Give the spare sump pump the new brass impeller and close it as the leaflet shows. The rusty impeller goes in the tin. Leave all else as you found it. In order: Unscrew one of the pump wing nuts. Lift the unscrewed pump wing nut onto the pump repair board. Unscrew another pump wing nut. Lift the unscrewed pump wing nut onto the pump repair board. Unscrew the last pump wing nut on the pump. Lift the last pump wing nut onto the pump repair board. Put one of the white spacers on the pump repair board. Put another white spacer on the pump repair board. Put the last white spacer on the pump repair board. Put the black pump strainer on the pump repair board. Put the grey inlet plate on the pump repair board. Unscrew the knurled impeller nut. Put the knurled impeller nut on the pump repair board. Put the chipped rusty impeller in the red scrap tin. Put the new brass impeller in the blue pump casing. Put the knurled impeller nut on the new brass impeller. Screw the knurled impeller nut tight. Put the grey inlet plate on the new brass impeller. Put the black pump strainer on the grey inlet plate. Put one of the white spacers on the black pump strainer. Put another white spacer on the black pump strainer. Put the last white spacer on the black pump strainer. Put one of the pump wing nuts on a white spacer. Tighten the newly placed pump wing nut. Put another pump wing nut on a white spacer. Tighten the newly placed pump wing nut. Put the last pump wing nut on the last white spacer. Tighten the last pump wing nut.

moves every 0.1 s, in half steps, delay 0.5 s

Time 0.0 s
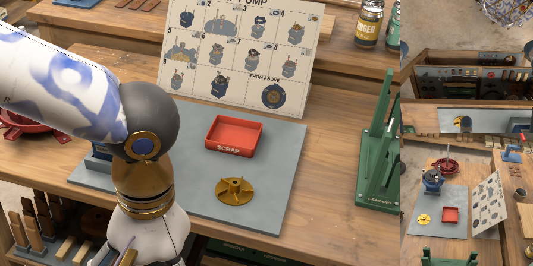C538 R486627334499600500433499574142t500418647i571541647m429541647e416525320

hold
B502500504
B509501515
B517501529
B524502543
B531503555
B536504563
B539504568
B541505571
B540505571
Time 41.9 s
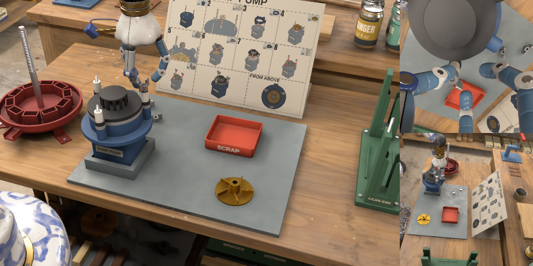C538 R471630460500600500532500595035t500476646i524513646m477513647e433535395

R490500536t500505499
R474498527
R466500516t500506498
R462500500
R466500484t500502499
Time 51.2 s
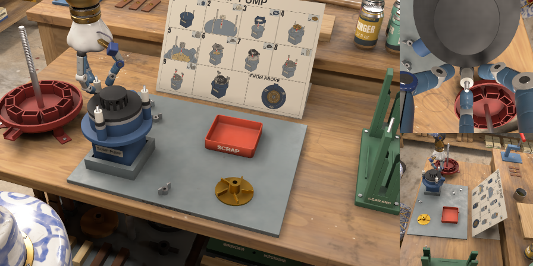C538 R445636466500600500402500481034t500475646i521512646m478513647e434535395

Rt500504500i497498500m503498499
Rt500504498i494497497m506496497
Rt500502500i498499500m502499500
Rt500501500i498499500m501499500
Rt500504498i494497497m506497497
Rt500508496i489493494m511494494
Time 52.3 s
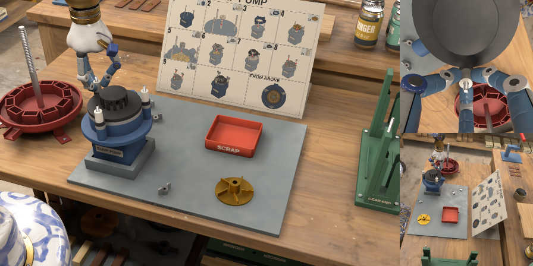C538 R445636466500600500402500481013t500485646i512507646m488507646e434535394

R505432496
R518444483
R538464468
R559484450
R575496436500502500500
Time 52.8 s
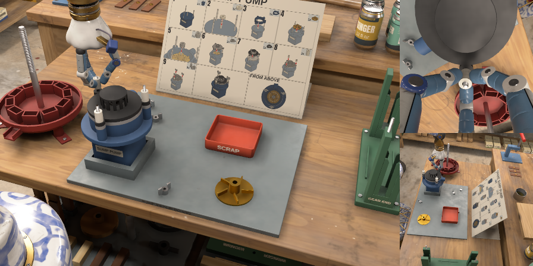C538 R445633466500600500402500481010t500486646i511506645m489506645e434534393

R580500431498504499500
R578500430
R581502430498502499500
R581506430500504500500
R580516431
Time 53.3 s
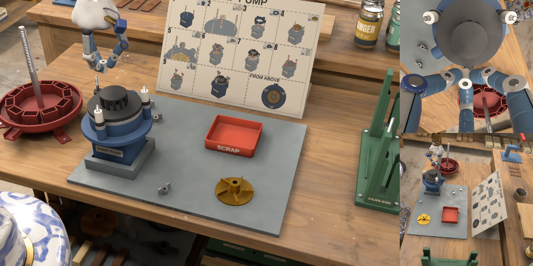C538 R453621459500600500402500481010t500486645i511506645m489506645e432530385

R575526436498502499500m509493495
R570544440498502499500
R564560444498504499500
R554576454
R541588465499502497500
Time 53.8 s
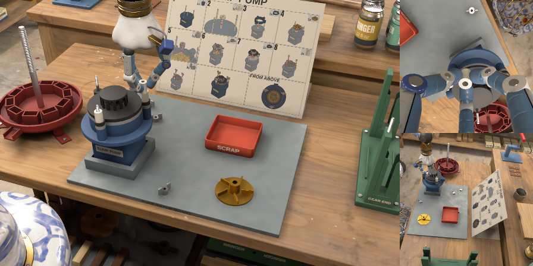C538 R475622440499600501401500484010t500486645i511506645m489506645e434528376

R528596477499502497500
R516602486501504498500
R507604495
R501602498501502498500
R499590502e538538539
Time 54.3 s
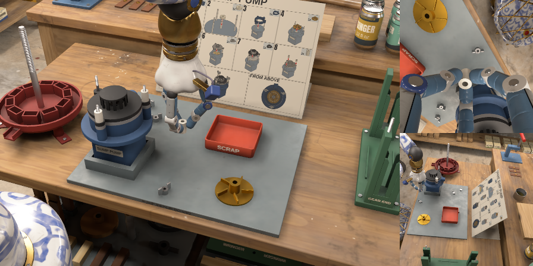C538 R493636424499600500401499487010t500486645i511506645m489506645e443531377

R499572502
R499546502
R499524502
R497510501
hold
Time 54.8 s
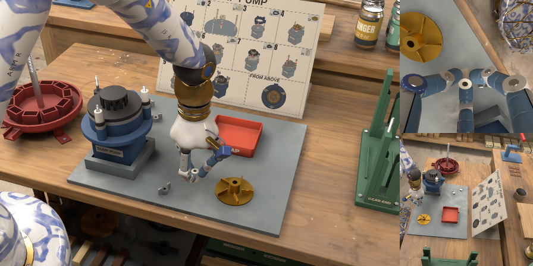C538 R498664420499600500401499489010t500486645i511506645m489506645e458540385

hold
hold
Rt500504498i496497498m505497497
Rt500501500i499500500m501500500
Rt500499500i501500500m499500500
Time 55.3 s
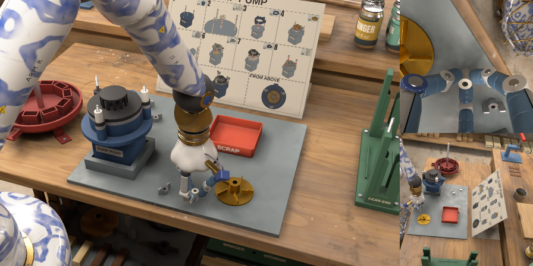C538 R498675420500600500401500489010t500486645i511506645m489506645e462545390

Rt500498500i501501500m498501500
Rt500498500i502501500m498501500
R502500501t500497500i502501500m498501500
R502498501t500493500i507504500m493504500
R500490500i507504501m493504501
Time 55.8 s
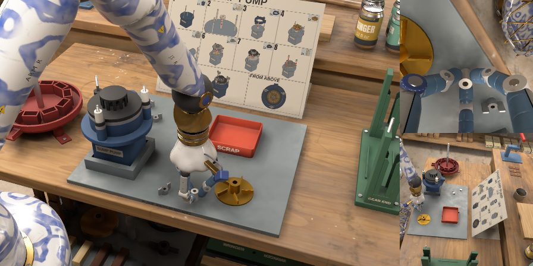C538 R498675420500600500401500489013t500484646i512507645m488507646e462545390

R498468499t500495501i506504501m494504501
R498444499
R500418500500498500500
R497400501t500499500i501500500m499501500
R490392502499496502500
R481392506
R468398513499496502500
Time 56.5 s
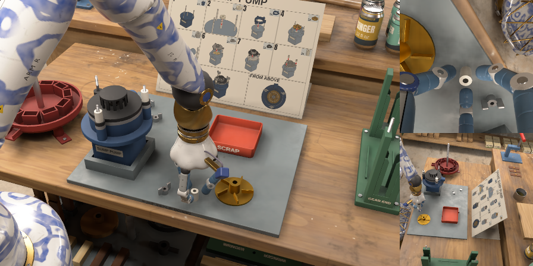C538 R498672420500600500401500489029t500477646i519511646m480511646e461544388

R451406519
R434420526499496502500
R420434530
R409452535499496502500
R403470537499496502500
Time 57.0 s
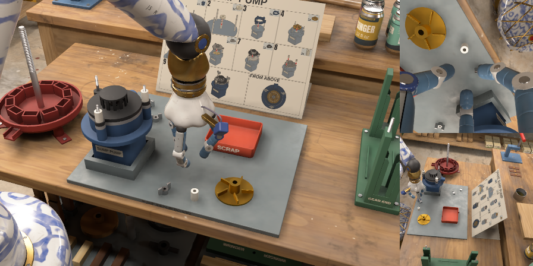C538 R496646421500600500401500487033t500475647i521512646m479512646e447533378

R398484539499496502500
R398494539
R411506534499498502500
R431518527501498503500
R459540517501498503500
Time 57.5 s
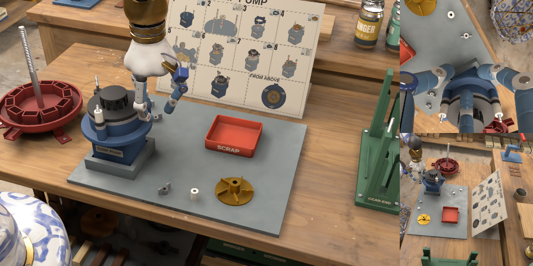C538 R477625428501600500401501484033t500475647i521512646m479513646e430526371

R485554508
R497550501
R500536500
R500518500
hold
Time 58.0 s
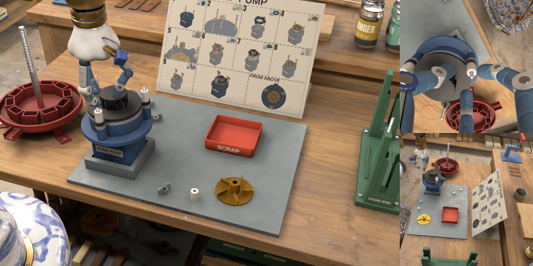C538 R452625437501600500402501481033t500475647i521512646m479513646e423525370

R501500498
hold
R500500500t500503500i498499500m502499500
Rt500508500i493496500m507496500
Rt500512500i490495500m510494500
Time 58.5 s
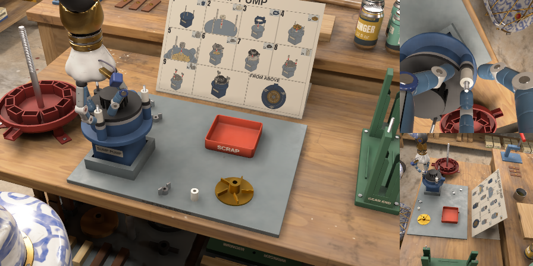C538 R450636438500600500402500481033t500475647i521512646m479513646e427527375

Rt500504500i497499500m503498500
R498500499t500505498i494497497m506497497
Rt500502500i499499500m502499500
Rt500502500i499499500m501499500
Rt500505498i495497498m505496498
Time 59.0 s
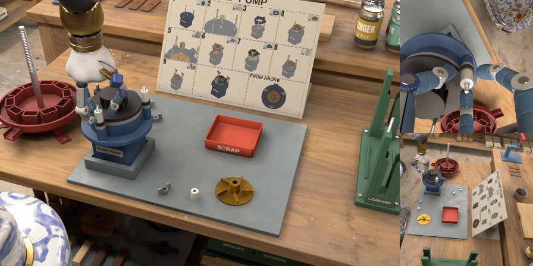C538 R450636438500600500402500481028t500478647i519511646m481511646e427527375

Rt500509495i489493493m511493493
Rt500509495i488493493m512493493
R500496500
R500486500
R500472500
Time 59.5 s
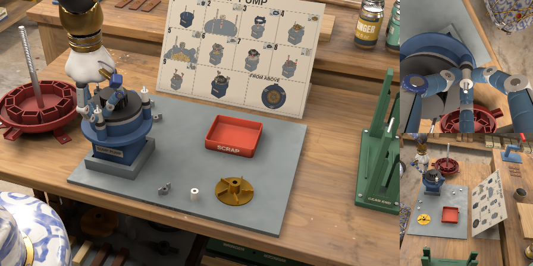C538 R450636437500600500402500481014t500486647i513508646m487508646e427527375

R499448502
R501432507
R506444528
R508466554
R512486584
